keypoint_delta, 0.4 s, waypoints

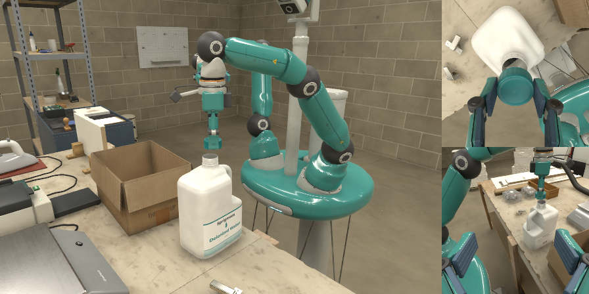R -23 134 1124, 29 20 -93, -96 3 -29, 96. L -21 248 755, 0 100 0, -6 0 100, 46. Camera 559, 0 33 94, 100 0 0

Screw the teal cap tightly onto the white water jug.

L494513499500500490498500509
